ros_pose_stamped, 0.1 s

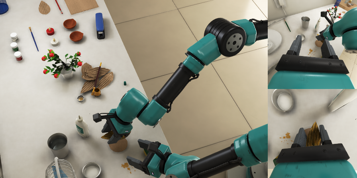R 868 119 64, 50 15 -85, 40 -91 8, 42. L 774 271 195, 80 -54 -25, -56 -83 0, 62. Camera 794 889 1331, -2 -61 -79, -100 6 -3
right_pose: {position: {x: 0.8676, y: 0.1187, z: 0.0642}, orientation: {x: -0.939, y: -0.209, z: -0.272, w: 0.020}}
right_gripper: {position: 0.0422}
left_pose: {position: {x: 0.7738, y: 0.2707, z: 0.1949}, orientation: {x: 0.758, y: -0.230, z: 0.584, w: 0.178}}
left_gripper: {position: 0.0616}

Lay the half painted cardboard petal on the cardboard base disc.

right_pose: {position: {x: 0.8668, y: 0.1285, z: 0.0492}, orientation: {x: -0.938, y: -0.216, z: -0.270, w: 0.022}}
right_gripper: {position: 0.0401}
left_pose: {position: {x: 0.7738, y: 0.2705, z: 0.1950}, orientation: {x: 0.758, y: -0.230, z: 0.584, w: 0.178}}
